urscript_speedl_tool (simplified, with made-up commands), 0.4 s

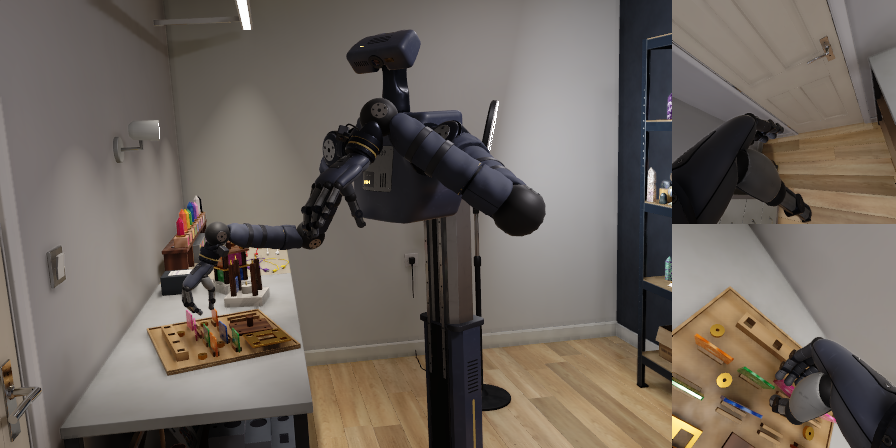R -419 512 1785, 18 98 13, -89 21 -41, 20, tips 15 27 124, 21 62 125, 4 62 125, -13 68 122, -28 70 109. L -14 189 1162, 0 100 0, 84 0 54, 96, tips 15 12 123, 21 -106 124, 4 -106 125, -13 -107 122, -28 -104 102. Base. Camera 625, -1 16 99, 100 6 0

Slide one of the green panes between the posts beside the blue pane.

right: speedl(in_tool([0.039, 0.026, 0.035, 0.00, 0.00, -0.01]), a=5)
right: rq_move(203)
right: set_thumb([0.000, 0.000, 0.000])
right: set_index([0.000, 0.000, 0.000])
right: set_middle([0.000, 0.000, 0.000])
right: set_ring([0.000, 0.000, 0.000])
right: set_little([0.000, 0.000, 0.000])
left: speedl(in_tool([0.000, 0.000, 0.000, 0.00, 0.00, 0.00]), a=5)
left: rq_move(0)
left: set_thumb([0.000, 0.000, 0.000])
left: set_index([0.000, 0.000, 0.000])
left: set_middle([0.000, 0.000, 0.000])
left: set_ring([0.000, 0.000, 0.000])
left: set_little([0.000, 0.000, 0.000])
set_base([0.000, 0.000, 0.000])
